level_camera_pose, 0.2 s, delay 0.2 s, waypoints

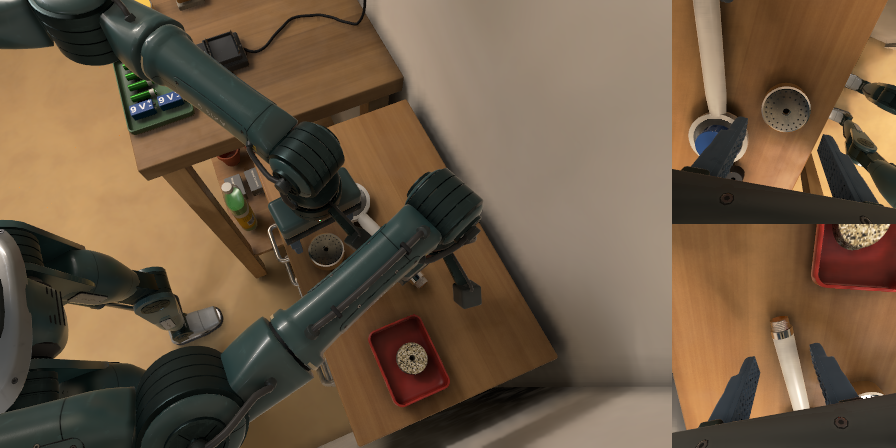R 90 582 175, -1 100 2, -78 1 -62, 51. L -49 564 217, -1 100 0, -88 -1 -48, 71. Base. Camera 636, -4 92 38, 100 5 0
R523646294499600502422501438051 L488641304499600500412499452071 B500500500

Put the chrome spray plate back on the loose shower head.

R522652293499600502422501437051 L489649302499600500412499452071
